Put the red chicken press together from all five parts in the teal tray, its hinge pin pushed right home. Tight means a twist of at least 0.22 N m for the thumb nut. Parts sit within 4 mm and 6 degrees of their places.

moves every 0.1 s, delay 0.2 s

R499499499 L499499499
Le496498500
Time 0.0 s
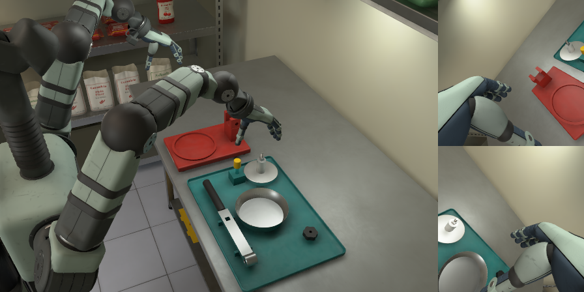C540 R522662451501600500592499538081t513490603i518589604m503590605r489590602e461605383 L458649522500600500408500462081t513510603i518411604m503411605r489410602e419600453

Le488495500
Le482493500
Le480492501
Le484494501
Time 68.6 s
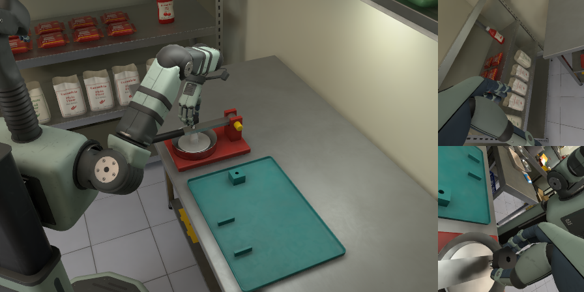C540 R479693512500600501460501408031t512514605i517558606m504558606r490552602e471623474 L336648553500600500468500405081t513510603i518411604m503411605r489410602e356596472

R500505499
R500505499
R499505499
R499504499
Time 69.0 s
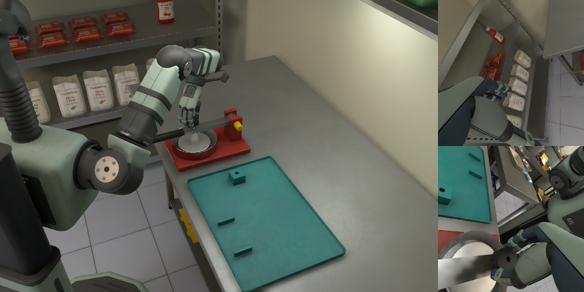C540 R479695512500600501460501408031t512514605i517558606m504558606r490552602e471624474 L336648553500600500468500405081t513510603i518411604m503411605r489410602e356596472

R499503498
hold
hold
hold
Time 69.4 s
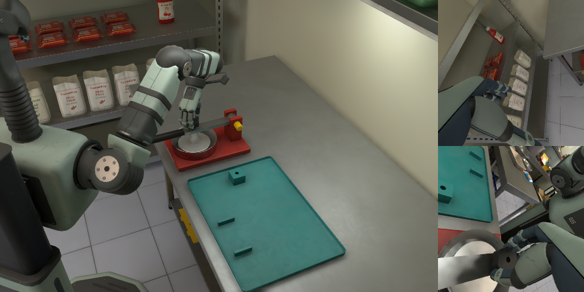C540 R479696512500600501460501408031t512513605i517557605m504557605r490552602e470625475 L336649553500600500468500405081t513510603i518411604m503411605r489410602e356596472

R500502499500508500500i500488496m500492497
R500503500500518500500
R499503499501534500500
R499502499501547500500
R499502499500555500500t504523495
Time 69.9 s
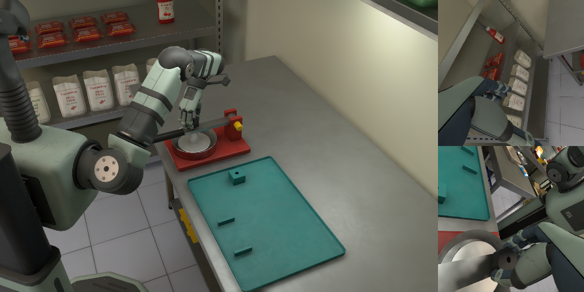C540 R479697512501600501445501416031t511513605i518557605m503558605r490552602e475624472 L336648553500600500468500405081t513510603i518411604m503411605r489410602e356596472

R499502500500556500500
R499502500501556500500
R499502499501556500500
R500502499500556500500
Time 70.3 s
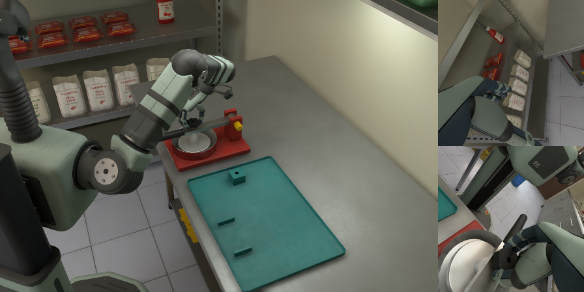C540 R478697513501600501402501478031t511513605i518557605m503558605r490552602e483619458 L336648553500600500468500405081t513510603i518411604m503411605r489410602e356596472

R500502500500556500500e500482463
R500502499501557500500
R500502499501556500500
R500502499500555500500
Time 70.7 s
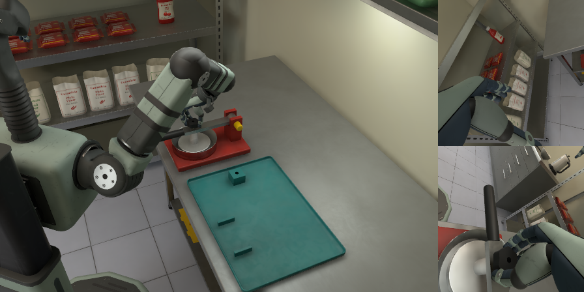C540 R477697513501600501411500547031t511513605i518557605m503558605r490552602e483612447 L336649553500600500468500405081t513510603i518411604m503411605r489410602e356596472

R501502499500556500500t506523495
R501502499500556500500
R500502498500556500500
R500502498501556500500
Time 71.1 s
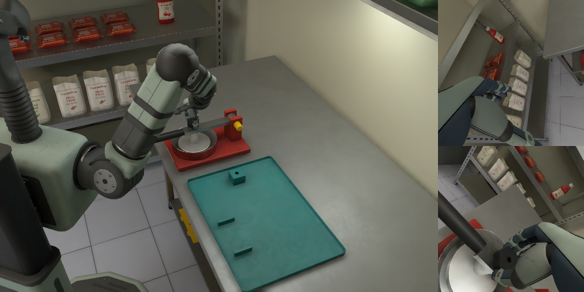C540 R477697514500600501471499596031t511514605i518557605m503558605r490552602e476604437 L336648553500600500468500405081t513510603i518411604m503411605r489410602e356596472

R499502498501555500500
R499502499501555500500
R499503499500556500500
R499503499500555500500
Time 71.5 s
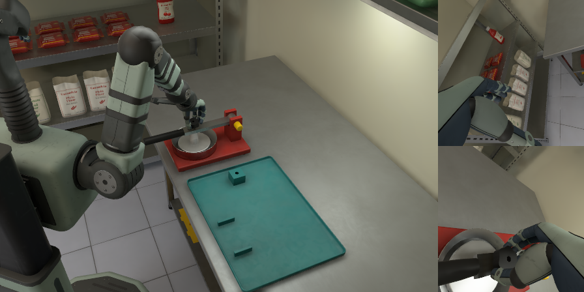C540 R478697514500600501549499587031t512515605i518558605m503559605r490552602e455598445 L336648553500600500468500405081t513510603i518411604m503411605r489410602e356596472

R500502499501555500500e480516534
R500502498501556501500
R500503498501557501500e504523536
R499502498500556500500
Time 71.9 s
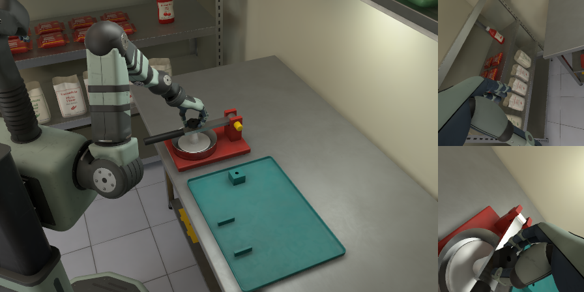C540 R479697514500600501599499516031t512515605i518558605m503559605r490552602e438604462 L336648553500600500468500405081t513510603i518411604m503411605r489410602e356596472

R499502498500556501500
R499503498500555501500
R499503498500554500500
R498502498500545500500t502522495i500486496
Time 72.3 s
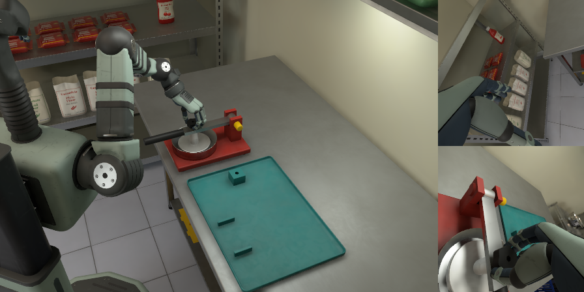C540 R479697514500600501580501440031t513515605i518558605m503559605r490552602e439614475 L336649553500600500468500405081t513510603i518411604m503411605r489410602e356596472

R498502499501532500500
R499503499501517501500
R499502500500507501500
hold
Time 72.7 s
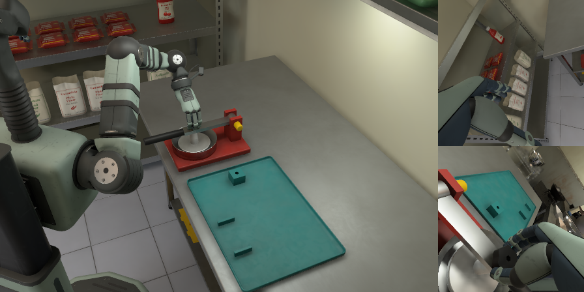C540 R479697513501600501538501407031t513515605i519558605m503559605r490552602e441622482 L336649553500600500468500405081t513510603i518411604m503411605r489410602e356596472

hold
R499501500500498500500t501516497i499490498m500493498
R500499499500497500500t500506499i500497499m500497499
R500497499500497500500t500499500i500501500m500501500
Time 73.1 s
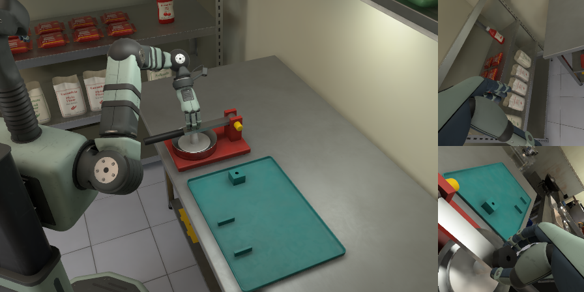C540 R479697513501600501532501405031t513514605i519558605m504559605r490552602e441623483 L336648553500600500468500405081t513510603i518411604m503411605r489410602e356596472

R500496499500496500500r500501500
R500496500501490500500m500501500r500502500
R500497500501481500500t500499500i500501500
R500498499500466500500t500497500i500502500m500502500r500504500
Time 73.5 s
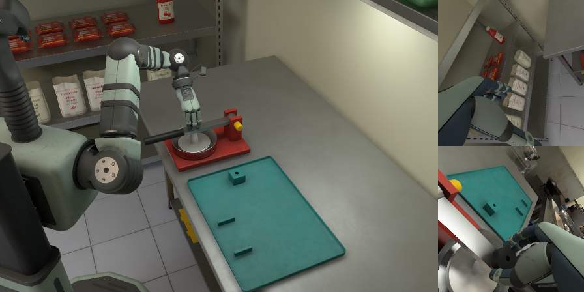C540 R479696513501600501538500407035t513513605i519560605m503560606r490552602e440621481 L336649554500600500468500405081t513510603i518411604m503411605r489410602e356596472

R500499500499453500500t500495500i500507500m500507500r500508500
R499500501500447500500t500495500i499509500m500510500r500512500
R499500501500446500500t500498500i499506500m500507500r500512500
R499499500500446499500m500502500r500509500
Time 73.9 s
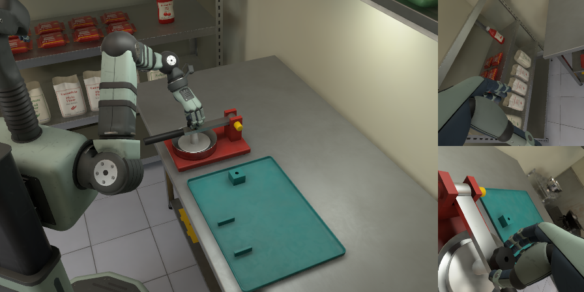C540 R479696514500600501574500432041t513510605i519563606m503564606r490557602e439614475 L336649553500600500468500405081t513510603i518411604m503411605r489410602e356596472

R499499500500446499500t500501500
R499499500500446500500
R500499500500447500500
R499499499500446500500
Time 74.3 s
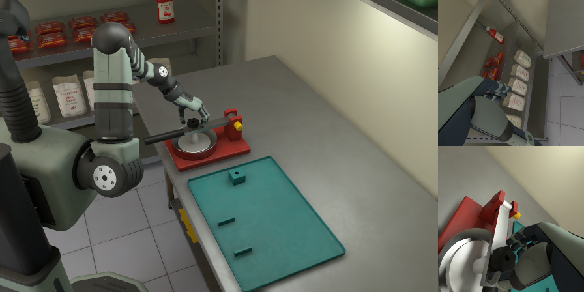C540 R478696514500600500600500506049t513508605i518569606m503570606r490569603e440603461 L336649553500600500468500405081t513510603i518411604m503411605r489410602e356596472

R499499498500446500500
R500499498500446500500
R501500498500447500500
R500500498500445499500
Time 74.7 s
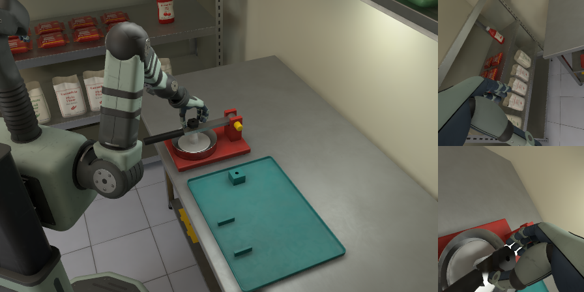C540 R477696514500600500566500575048t513509605i518569606m503569606r490570603e454598446 L336649553500600500468500405081t513510603i518411604m503411605r489410602e356596472

R500499498499445499500
R500499498499445500500
R500500498499445500500
R500500498500445500500
